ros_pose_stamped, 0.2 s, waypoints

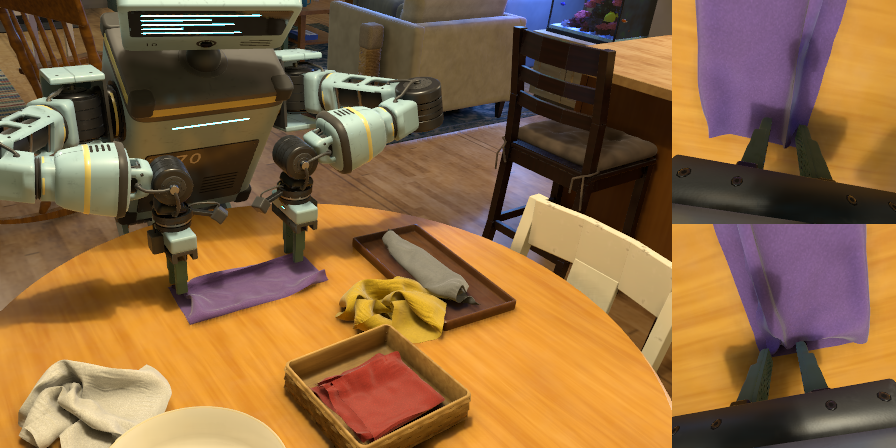R 414 -165 29, 1 0 -100, 100 0 1, 30. L 407 81 29, 0 0 -100, -100 0 0, 30. Base. Camera 1450 -469 717, -75 47 -47, 51 86 5
right_pose: {position: {x: 0.4140, y: -0.1653, z: 0.0287}, orientation: {x: 0.706, y: 0.708, z: 0.005, w: 0.002}}
right_gripper: {position: 0.0299}
left_pose: {position: {x: 0.4074, y: 0.0807, z: 0.0290}, orientation: {x: -0.707, y: 0.707, z: 0.000, w: 0.002}}
left_gripper: {position: 0.0299}
base: {forward: 0.0000, left: 0.0000, turn_left: 0.000}

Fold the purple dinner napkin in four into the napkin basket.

right_pose: {position: {x: 0.4116, y: -0.1626, z: 0.0437}, orientation: {x: 0.727, y: 0.686, z: 0.005, w: 0.002}}
left_pose: {position: {x: 0.4067, y: 0.0819, z: 0.0440}, orientation: {x: -0.685, y: 0.729, z: 0.000, w: 0.002}}
base: {forward: -0.0001, left: -0.0001, turn_left: 0.000}
